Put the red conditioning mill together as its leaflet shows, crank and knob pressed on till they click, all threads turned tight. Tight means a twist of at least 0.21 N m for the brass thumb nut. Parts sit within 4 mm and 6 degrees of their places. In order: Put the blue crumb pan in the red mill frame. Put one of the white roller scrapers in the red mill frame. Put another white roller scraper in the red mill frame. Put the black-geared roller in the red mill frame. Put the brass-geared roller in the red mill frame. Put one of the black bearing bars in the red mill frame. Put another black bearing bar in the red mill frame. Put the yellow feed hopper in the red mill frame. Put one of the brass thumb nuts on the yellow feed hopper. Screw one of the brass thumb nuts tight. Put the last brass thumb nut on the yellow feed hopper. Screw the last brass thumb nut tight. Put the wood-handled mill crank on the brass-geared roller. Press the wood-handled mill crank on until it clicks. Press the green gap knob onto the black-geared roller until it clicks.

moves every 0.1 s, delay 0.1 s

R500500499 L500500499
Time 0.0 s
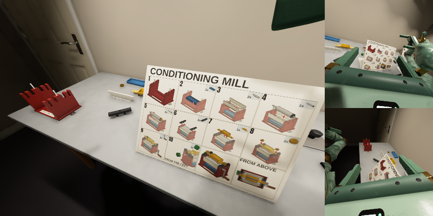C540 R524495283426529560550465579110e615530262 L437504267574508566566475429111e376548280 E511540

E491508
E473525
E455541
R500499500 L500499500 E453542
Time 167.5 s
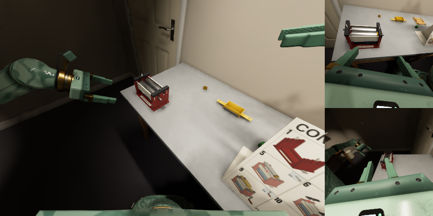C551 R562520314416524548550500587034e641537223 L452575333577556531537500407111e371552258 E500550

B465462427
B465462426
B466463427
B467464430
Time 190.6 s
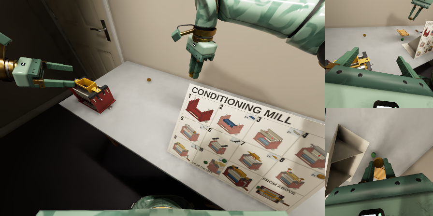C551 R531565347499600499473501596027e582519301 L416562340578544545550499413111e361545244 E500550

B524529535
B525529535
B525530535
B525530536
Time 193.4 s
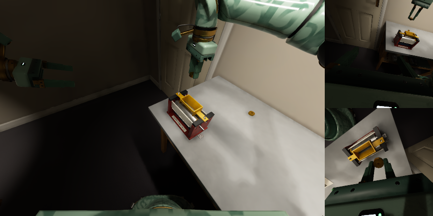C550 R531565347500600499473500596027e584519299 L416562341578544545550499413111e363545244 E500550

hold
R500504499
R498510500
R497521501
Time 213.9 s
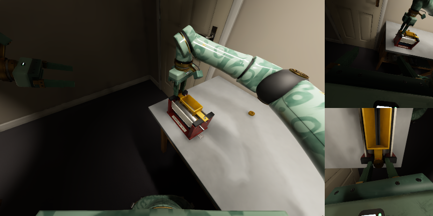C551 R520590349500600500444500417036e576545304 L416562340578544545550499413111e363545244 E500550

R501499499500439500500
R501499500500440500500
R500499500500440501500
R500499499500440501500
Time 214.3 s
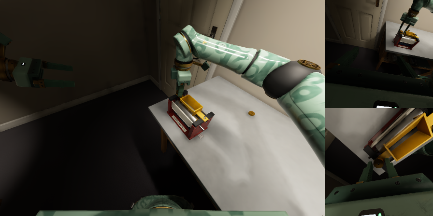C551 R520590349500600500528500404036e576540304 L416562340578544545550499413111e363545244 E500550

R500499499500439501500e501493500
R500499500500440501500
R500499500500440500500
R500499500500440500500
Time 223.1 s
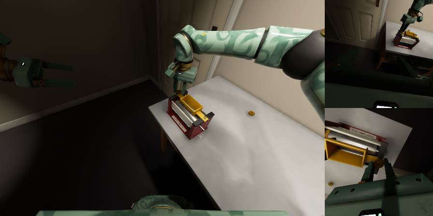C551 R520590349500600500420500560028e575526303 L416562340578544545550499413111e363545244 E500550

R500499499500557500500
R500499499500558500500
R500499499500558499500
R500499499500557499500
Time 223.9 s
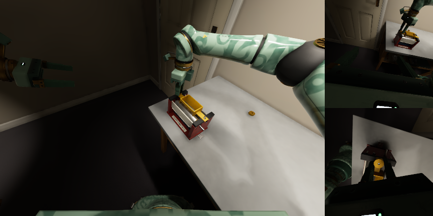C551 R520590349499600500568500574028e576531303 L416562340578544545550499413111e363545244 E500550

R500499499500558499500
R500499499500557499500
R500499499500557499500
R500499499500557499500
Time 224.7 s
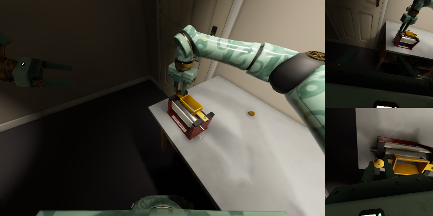C551 R520590349500600501565501424028e577537303 L416562340578544545550499413111e363545244 E500550

R499499499499557500500
R499499499499558500500
R499499499500558500500
R500499499500546499500
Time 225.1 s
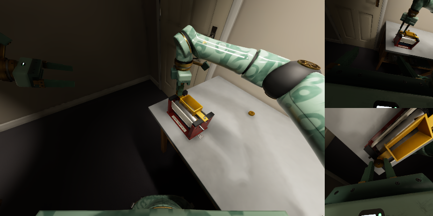C551 R520590349500600500488500401028e576542304 L416562341578544545550499413111e363545244 E500550

R501499499500523500500
hold
R501499498500502500500
hold
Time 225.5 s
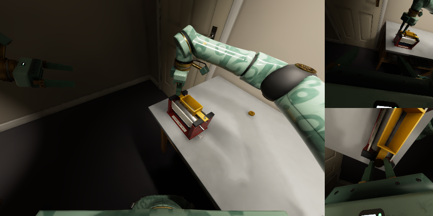C551 R520590349499600501469500405028e577543304 L416562340578544545550499413111e363545244 E500550

hold
hold
R500499499499513500500
R500499498499522500500
R500500498500517500500
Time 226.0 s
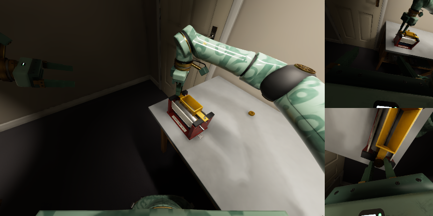C551 R520590349499600500454500411029e576544304 L416562340578544545550499413111e363545244 E500550

R500500498500507499500
hold
hold
R500500499500500500512
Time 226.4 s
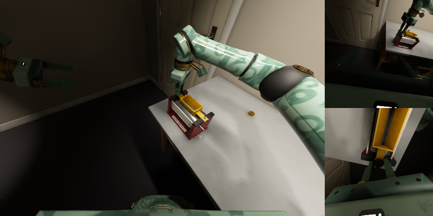C551 R520590349500600500449500414028e576544304 L416562341578544545550499413111e363545244 E500550

hold
hold
R500499499
R500498499
R500493499
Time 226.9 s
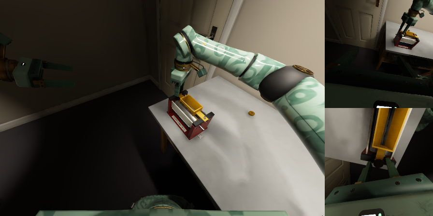C551 R520590349500600500449500414040e576544304 L416562341578544545550499413111e363545244 E500550

R501488499
R503480499500499500500
R508475499500495500510
R521480498500486501500
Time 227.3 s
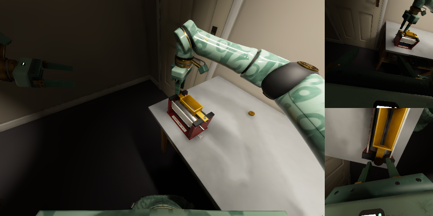C551 R520584348500600500450500413040e577539304 L416562341578544545550499413111e363545244 E500550

R535491497500478501500
R545499496500472500500
R548501495500468500500
R549502495500467500500
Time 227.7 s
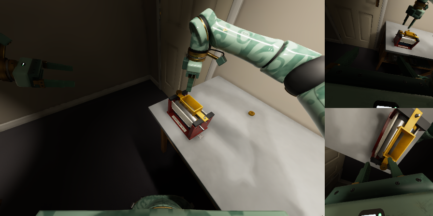C551 R535580347500600501482501402050e592536299 L416562340578544545550499413111e363545244 E500550

R550503495499467500500
R551504495499468500500
R550504495500467500500
R550506495500467500500
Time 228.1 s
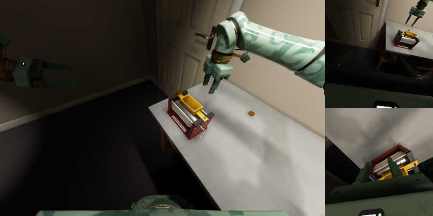C551 R557582345499600500529500404050e607535290 L416562341578544545550499413111e363545244 E500550

R550507495500467500500
R550508495500467500500
R549510495500467500500
R549511495500467499500
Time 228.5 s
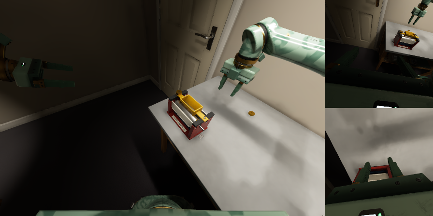C551 R578585343499600500571501429050e617534280 L416562341578544545550499413111e363545244 E500550

R550513495500467499500
R549513495500467500500
R549514495500467500500
R550514495500467500500
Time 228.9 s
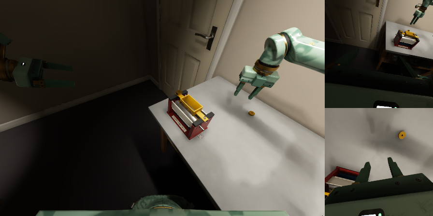C551 R599591342499600500596501471050e624535272 L416562341578544545550499413111e363545244 E500550

R549514495500468500500
R545516496500470500500
R538520496500474500500
R522523497500484500500
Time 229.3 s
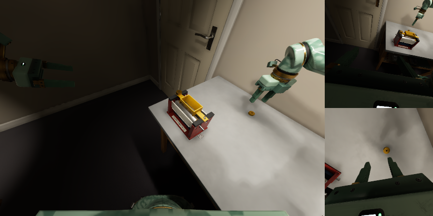C551 R618598340499600500599501515050e627537268 L416562341578544545550499413111e363545244 E500550

R508522498
R501513500
R500504500
hold
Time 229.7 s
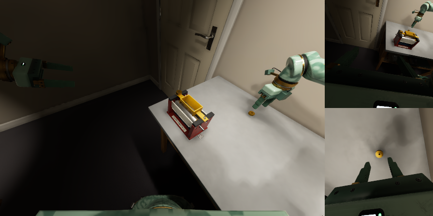C551 R622605339499600499597501524050e627540268 L416562340578544545550499413111e363545244 E500550

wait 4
R500500500
hold
hold
hold
R500504500501498500500
R501509500501495500500
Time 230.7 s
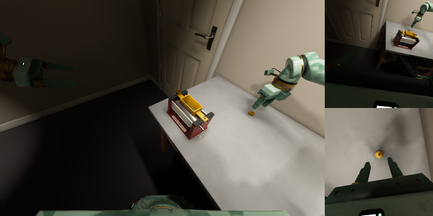C551 R622606340500600500597500524050e627540268 L416562341578544545550499413111e363545244 E500550

R501516500500492500500
R501521501500490500500
R501522501500492500500
R500520500500494500500
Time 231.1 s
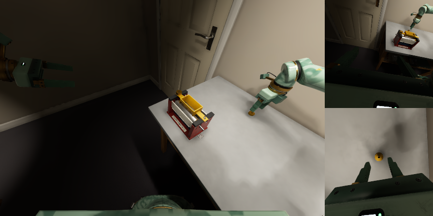C551 R623613340500600500593500536050e626543269 L416562341578544545550499413111e363545244 E500550

R500517500
R500514499
R500509500
R500505500
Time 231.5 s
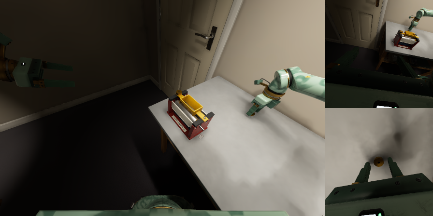C551 R623620340500600500592500539050e625546270 L416562341578544545550499413111e363545244 E500550

R500502500
hold
hold
R500500499500500500460
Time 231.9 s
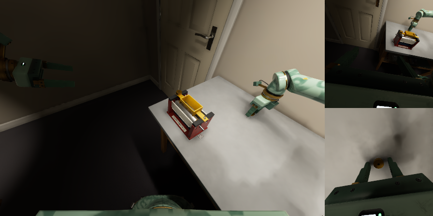C551 R623621340500600500592500539050e625546271 L416562341578544545550499413111e363545244 E500550

R500500499500500500460
R500499500501500500460
R500499500501500500490
R500499499500500500490
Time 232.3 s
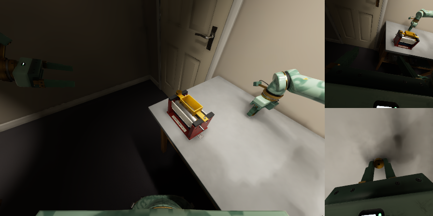C551 R623621340500600501592500539027e625546270 L416562341578544545550499413111e363545244 E500550

R500499499500500500490
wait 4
R500494500
R500488500
R497479498500498500500
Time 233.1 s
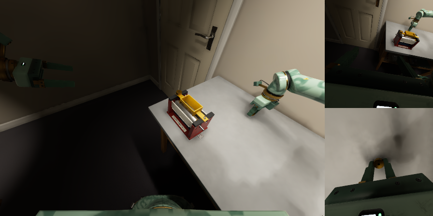C551 R623620340500600501592500539027e626545270 L416562341578544545550499413111e363545244 E500550

R491472496500495500500
R478471492499488500500
R465474487499481500500
R457476483499475500500
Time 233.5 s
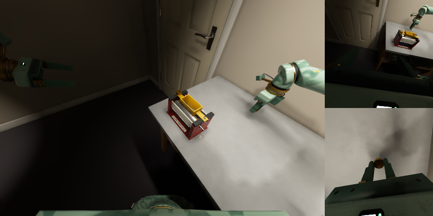C551 R616609338500600501586500550027e628540267 L416562341578544545550499413111e363545244 E500550

R452477481499473501500
R450478481499472501500
R450479481499471501500
R449478481499471501500
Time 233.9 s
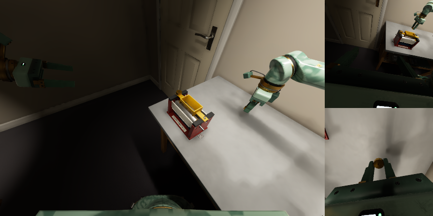C551 R596600330500600501561499580027e628537266 L416562341578544545550499413111e363545244 E500550

R449478480499472501500
R449478480499472501500
R450478481499471501500
R449478481499471501500e485484519
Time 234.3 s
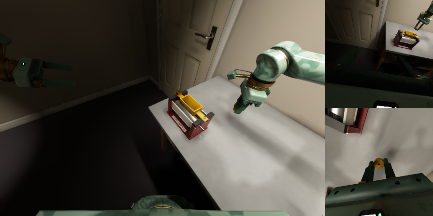C551 R575591322500600500523500597027e625532271 L416562341578544545550499413111e363545244 E500550

R449478481499472501500
R450479481500472501500
R454483483500474501500
R469496488499482501500
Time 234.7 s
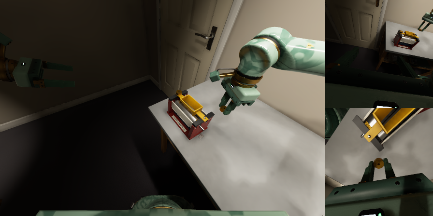C551 R555582314500600500483500599027e617526280 L416562341578544545550499413111e363545244 E500550

R485509494499491501500
R495511497
hold
hold
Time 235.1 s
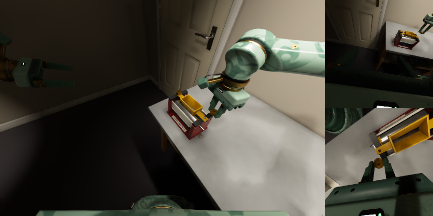C551 R548584312499600499471501596027e614527282 L416562340578544545550499413111e363545244 E500550

hold
hold
hold
R499500500
R497500500
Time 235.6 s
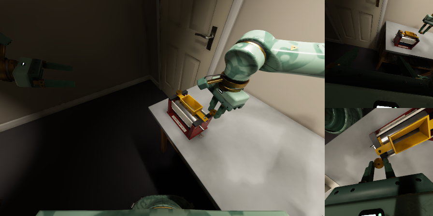C551 R548584312499600499471501596027e614527282 L416562341578544545550499413111e363545244 E500550

R493502500501500499500
R490503500
R488504500
R488504501
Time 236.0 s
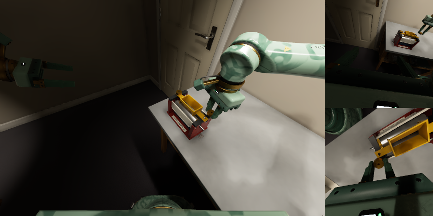C551 R545585312500600500471500596027e611527285 L416562341578544545550499413111e363545244 E500550

R492505501
R496505500
R499504499
R500504499
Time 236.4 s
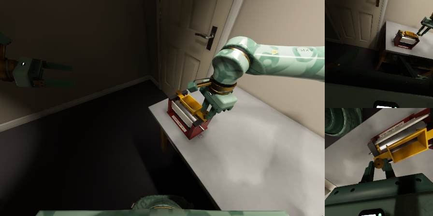C551 R542587313500600500471500596027e610529287 L416562341578544545550499413111e363545244 E500550

R500505500
R500506500
R500508500
R500506500
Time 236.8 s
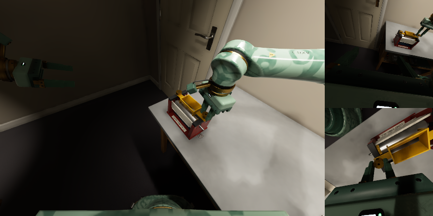C550 R542590313500600500471500596027e609530287 L416562341578544545550499413111e363545244 E500550

R499502500501500500500
hold
hold
R499502500501522500500
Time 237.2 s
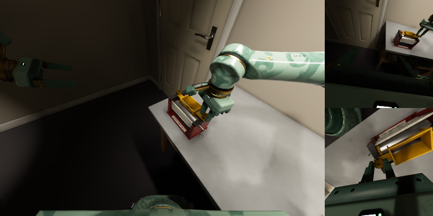C550 R542590313501600500471500596027e609530288 L416562341578544545550499413111e363545244 E500550

R499502500501545500500
R499502500501555501500
R499502500501556501500
R499502501501556500500
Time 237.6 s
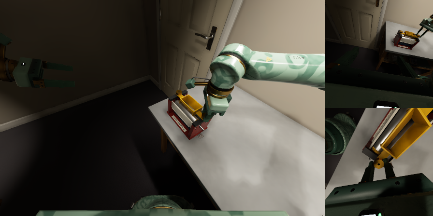C550 R542590313500600500531500595027e610534288 L416562341578544545550499413111e363545244 E500550

R499502501501556500500
R499502501501556500500
R499502501501556500500
R499502501501557499500
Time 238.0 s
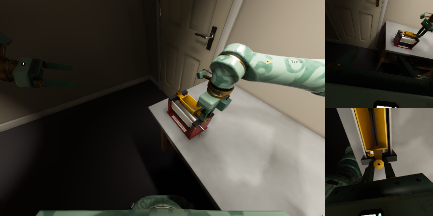C550 R542590313500600500590500543027e610538288 L416562341578544545550499413111e363545244 E500550

R499502501501556499500
R499502501501556499500
R499502501501557499500
R500502501501557499500
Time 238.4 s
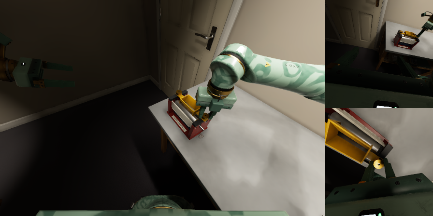C550 R542590313500600500593500464027e609543288 L416562341578544545550499413111e363545244 E500550

R500502501501556500500
R500502501501556500500
R500502500501556499500
R500502500501556499500
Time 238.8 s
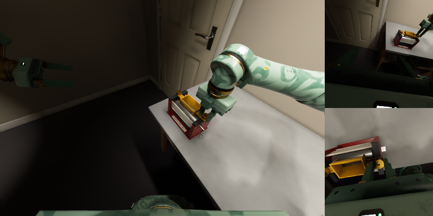C550 R542590313500600500537500407027e609549288 L416562341578544545550499413111e363545244 E500550

R500502500501556500500
R500502500501557500500
R500502500501553500500
R500502500500533500500
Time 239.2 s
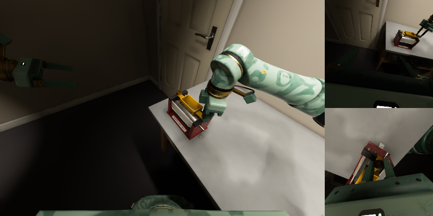C550 R542590313501600500459501409027e607554288 L416562341578544545550499413111e363545244 E500550

R500502500500513500500
hold
hold
R500502500500500500510
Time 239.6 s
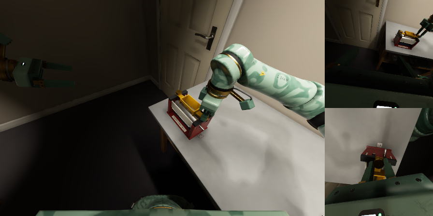C550 R542590313501600500441500419027e607555288 L416562341578544545550499413111e363545244 E500550

R500502500500500500509
hold
hold
R500499499500496500500
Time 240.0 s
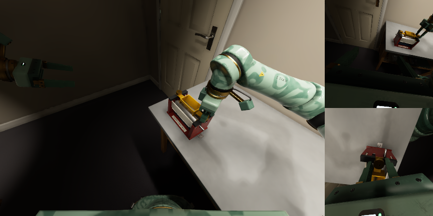C551 R542591313501600500441500419036e607556288 L416562340578544545550499413111e363545244 E500550

R500499499500476500500
R500499500500454501500
R500499500500443501500
R501499500500441500500
